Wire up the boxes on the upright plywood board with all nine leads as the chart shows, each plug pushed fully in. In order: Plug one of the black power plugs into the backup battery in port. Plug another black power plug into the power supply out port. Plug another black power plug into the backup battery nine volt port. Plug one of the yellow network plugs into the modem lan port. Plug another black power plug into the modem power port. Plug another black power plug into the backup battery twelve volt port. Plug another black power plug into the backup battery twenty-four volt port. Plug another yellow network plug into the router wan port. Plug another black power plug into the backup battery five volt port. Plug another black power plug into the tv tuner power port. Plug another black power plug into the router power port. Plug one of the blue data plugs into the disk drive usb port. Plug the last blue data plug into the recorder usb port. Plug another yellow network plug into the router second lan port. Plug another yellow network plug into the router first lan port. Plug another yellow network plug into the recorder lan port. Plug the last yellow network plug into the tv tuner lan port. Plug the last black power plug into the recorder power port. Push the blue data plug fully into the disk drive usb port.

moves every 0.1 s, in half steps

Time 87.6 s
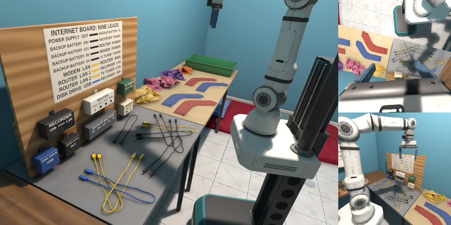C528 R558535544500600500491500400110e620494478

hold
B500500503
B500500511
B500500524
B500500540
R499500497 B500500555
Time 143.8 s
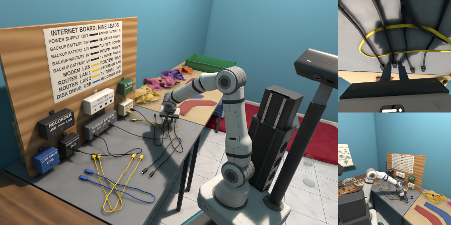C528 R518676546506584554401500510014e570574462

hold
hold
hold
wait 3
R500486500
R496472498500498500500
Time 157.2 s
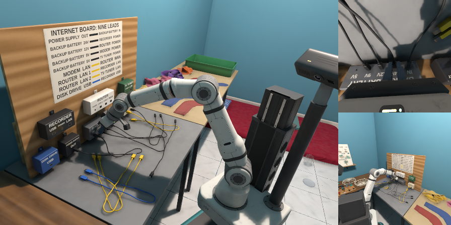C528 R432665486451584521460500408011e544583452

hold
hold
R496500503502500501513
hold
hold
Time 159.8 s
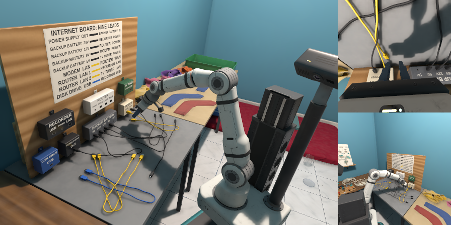C528 R467663530449584518467500406024e563577465

hold
R500500500
hold
hold
hold
R501512503497488496500
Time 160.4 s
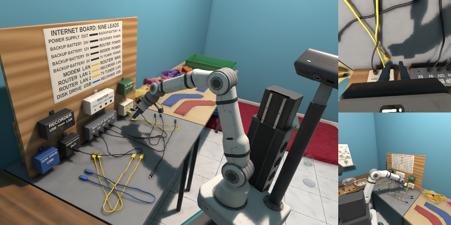C528 R468664530449584517468500405024e563577465

R502526505496478491500
R503532515497474489500
R502528522498476490500
R503518529499486493500
R500510530
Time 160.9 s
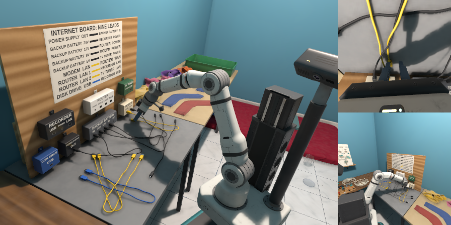C528 R468671535454588507486500401024e558582473

R495512522
R489520517
R486520509
R489516503
R493508501
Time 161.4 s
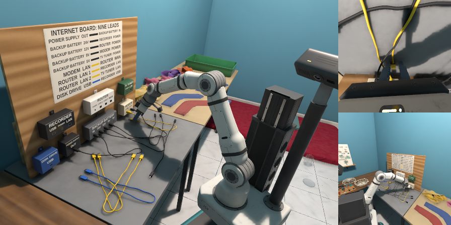C528 R466674538454588507486500401024e555584476

hold
hold
hold
R499500502500500500476
hold
hold
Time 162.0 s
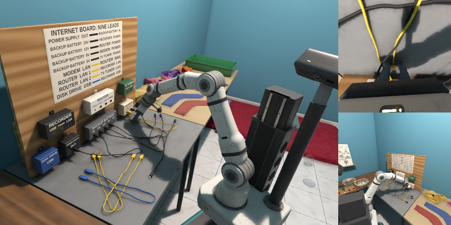C528 R465675538454588507486500401023e554585476

hold
hold
hold
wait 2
R499500493
R499500486
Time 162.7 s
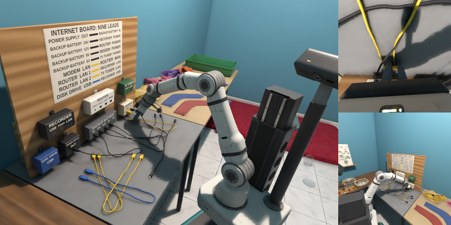C528 R465675537454588507485500401014e554585476

R497502476
R498502470
R499500472
R499500481
R500500491
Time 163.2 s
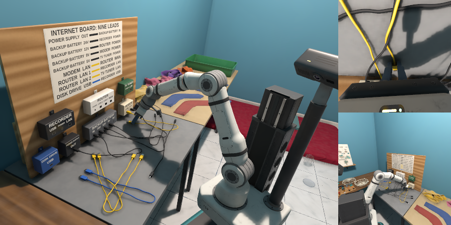C528 R465675531454588507485500401014e555583473

hold
hold
hold
R500500500500500500510
R500500500500500500507
hold
